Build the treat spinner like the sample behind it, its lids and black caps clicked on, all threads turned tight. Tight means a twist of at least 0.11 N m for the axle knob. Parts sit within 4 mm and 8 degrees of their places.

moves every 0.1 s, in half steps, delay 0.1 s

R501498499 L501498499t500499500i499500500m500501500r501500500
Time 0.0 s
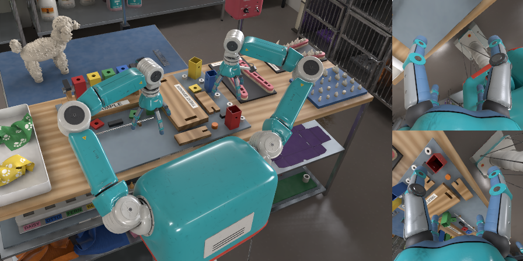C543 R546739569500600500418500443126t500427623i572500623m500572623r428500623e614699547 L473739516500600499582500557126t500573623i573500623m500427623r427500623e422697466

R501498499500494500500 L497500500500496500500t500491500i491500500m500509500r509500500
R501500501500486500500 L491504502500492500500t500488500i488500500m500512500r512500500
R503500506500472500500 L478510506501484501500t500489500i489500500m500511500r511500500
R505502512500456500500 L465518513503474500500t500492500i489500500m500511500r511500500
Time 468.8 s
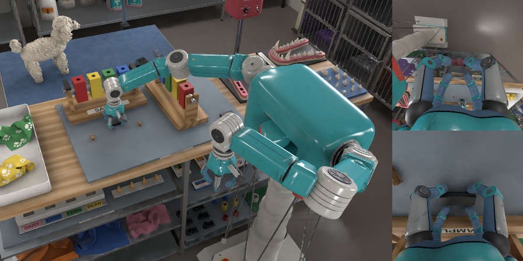C543 R426804581494599511405491529052t500467623i532500623m500533623r467500623e496728591 L531723433501600501477501403036t500524623i525500623m500475623r475500624e588673390

hold
hold
R503502503500500500500t500504500i496500500m500497500r504500500
Rt500505500i495500500m500496500
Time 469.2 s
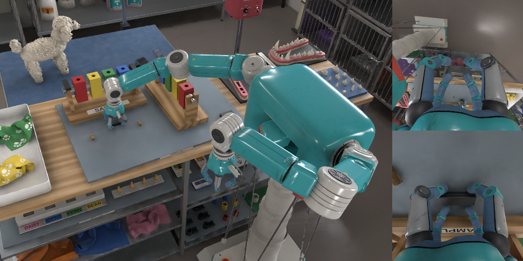C543 R426804581494599512405491529052t500467623i532500623m500533623r467500623e496728591 L531723433501600501477501403036t500524623i525500623m500475623r475500624e588673390

Rr505500500
R500502503t500505500i495500500m500496500r505500500
Rt500506500i495500500m500496500r505500500
Ri495500500m500496500r505500500
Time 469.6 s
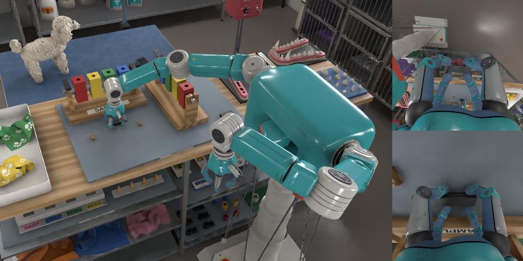C543 R426804580494599511405491529046t500469624i527500623m500528623r473500623e496728591 L531723433501600501477501403036t500524623i525500623m500475623r475500624e588673390

Rt500507499i495500500m500496500r505500500
Rt500507499i495500500m500496500r505500500
Rt500507499i501500500m500501500r505500500
Rt500502499i498500499m500499500r501500499
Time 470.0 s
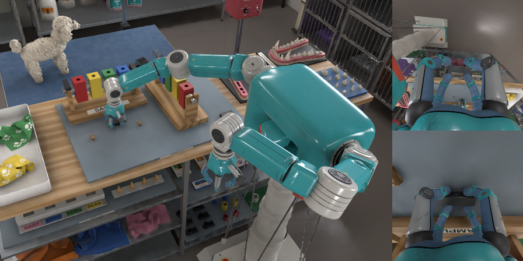C543 R426805580494599511405491529038t500474624i523500624m500525623r477500623e496728591 L531723433501600501477501403036t500524623i525500623m500475623r475500624e588673390

Rt500514494i479500490m500480491r520500490
Rt500526485i462500475m500463477r536500475
R500498503t500534477i456500462m500457464r543500462
R500492503t500532478m500459467r541500465
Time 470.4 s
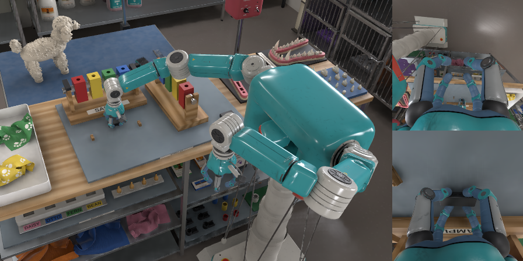C543 R426805580494599511405491529031t500477622i522500623m500521622r480500622e496728591 L531723433501600501477501403036t500524623i525500623m500475623r475500624e588673390

R501482504500502500500t500531479
R507462507499510501500
R513442518497520503500
R524418538493540504500
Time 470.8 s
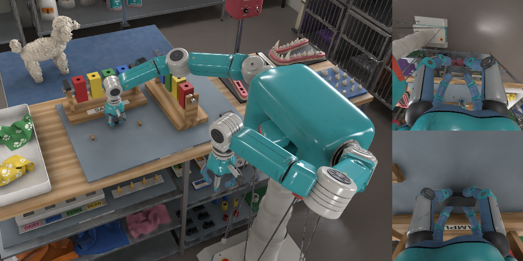C543 R427800582494599511406490534030t500478622i522500623m500521622r480500622e497723596 L531723433501600501477501403036t500524623i525500623m500475623r475500624e588673390

R534398558487562504500
R543384571484580503500
R550376582483592502500
R553378585482598501500
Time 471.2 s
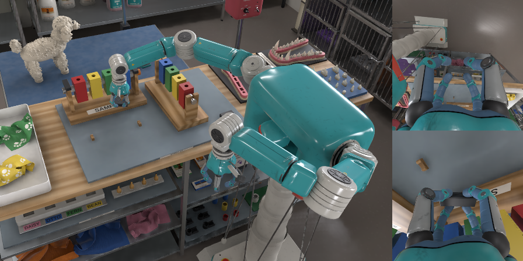C543 R434777595495600505435493576030t500478622i522500623m500521622r480500622e508708615 L531723433501600501477501403036t500524623i525500623m500475623r475500624e588673390

R554384586482600498500
R552398587482600495500
R551414589483600494500
R552440587485598489500
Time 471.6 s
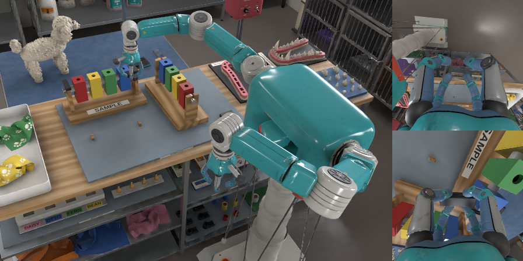C543 R445754614497600494505506600030t500478622i522500623m500521622r480500622e521697626 L531723433501600501477501403036t500524623i525500623m500475623r475500624e588673390

R552462587485598487500
R551484589485598484500
R551500589487598482500
R551514586487598480500
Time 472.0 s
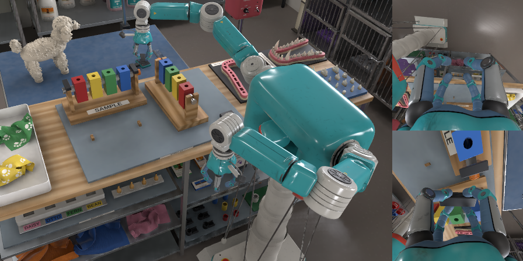C543 R457747633499599484572512569030t500478622i522500623m500521622r480500622e530693631 L531723433501600501477501403036t500524623i525500623m500475623r475500624e588673390

R551524586485596478500t500530480i456501461m501459466r541501465
R548528583488590478500
R545528576490582477500i457501462m501459466r541501465
R534528558492564480500
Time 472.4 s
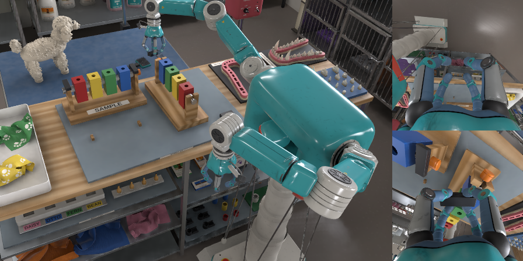C543 R467753651501597474600501505030t500478622i522500623m500521622r480500622e532694633 L531723433501600501477501403036t500524623i525500623m500475623r475500624e588673390

R524526541495544486500
R513520520499524493500
R507512507500508497500i457501461m501459466r541501465
Ri457501461m501459466r541501465
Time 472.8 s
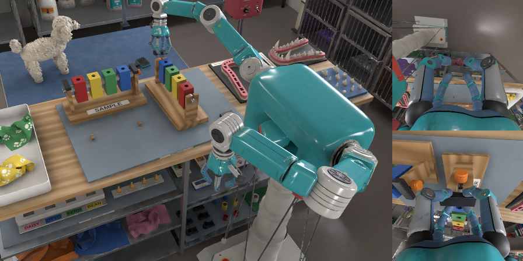C543 R471758658501596471597491476030t500478622i522500623m500521622r480500622e530697633 L531723433501600501477501403036t500524623i525500623m500475623r475500624e588673390

R500500500500500500500i457501461m501459466r541501465
Ri457501461m501459466r541501465
Ri457501461m501459466r541501465
Ri457501461m502459466r541501465
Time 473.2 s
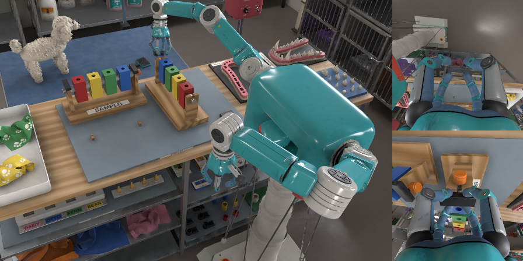C543 R472759658501596471597491476030t500478622i522500623m500521622r480500622e530698633 L531723433501600501477501403036t500524623i525500623m500475623r475500624e588673390

Ri457501461m502459466r541501465
R501500501i457501461m502459466r541501465
R504506502500502503500i457501461m502459466r541501465
R507510502501502504500i457501461m502459466r541501465
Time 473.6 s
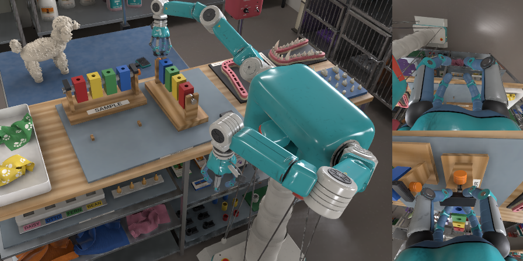C543 R472759658501596471597491476030t500478622i522500623m500521622r480500622e531698633 L531723433501600501477501403036t500524623i525500623m500475623r475500624e588673390

R508510503501502504500i457501461m502459466r541501466
R504510502501502504500i457501461m502459466r541501466
R503510500500500503500i457501461m502459466r541501466
R501508499t500529481i457501461m502459466r541501466
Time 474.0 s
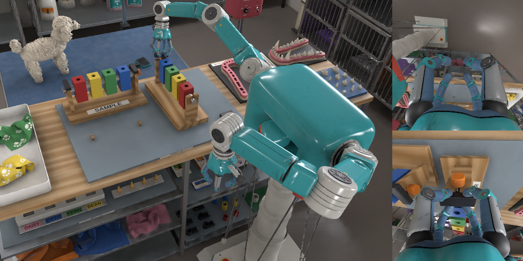C543 R473762659498596471596495474030t500478622i522500623m500521622r480500622e533696634 L531723433501600501477501403036t500524623i525500623m500475623r475500624e588673390

R502502496i457501461m502459466r541501466
R502498493i457501461m502459466r541501466
R502498493i457501461m502459466r541501466
R502498493501500501500i457501461m502459466r541501466
